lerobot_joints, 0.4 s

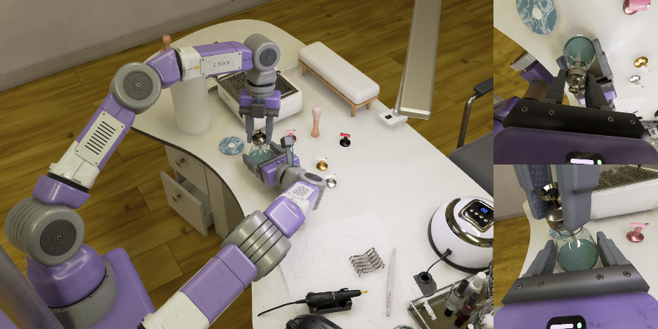R joints -15 86 7 49 66 50 58, 564 273 31, 1 96 -28, 100 -1 1, 74. L joints 21 54 30 52 147 -89 56, 559 264 101, -16 -17 -97, 77 -63 -2, 37. Torso joints 21. Camera 121 -494 939, 32 61 -73, 86 -51 -5
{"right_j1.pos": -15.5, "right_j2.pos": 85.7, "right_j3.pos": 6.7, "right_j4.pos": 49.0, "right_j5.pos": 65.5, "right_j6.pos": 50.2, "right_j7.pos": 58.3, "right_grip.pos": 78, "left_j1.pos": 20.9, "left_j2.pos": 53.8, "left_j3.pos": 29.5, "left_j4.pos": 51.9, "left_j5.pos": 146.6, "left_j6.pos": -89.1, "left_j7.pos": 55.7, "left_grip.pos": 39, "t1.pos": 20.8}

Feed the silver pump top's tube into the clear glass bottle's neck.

{"right_j1.pos": -15.5, "right_j2.pos": 85.8, "right_j3.pos": 6.8, "right_j4.pos": 48.9, "right_j5.pos": 65.5, "right_j6.pos": 50.3, "right_j7.pos": 58.3, "right_grip.pos": 53, "left_j1.pos": 23.2, "left_j2.pos": 55.1, "left_j3.pos": 32.7, "left_j4.pos": 52.8, "left_j5.pos": 144.7, "left_j6.pos": -87.7, "left_j7.pos": 61.2, "left_grip.pos": 25, "t1.pos": 21.1}
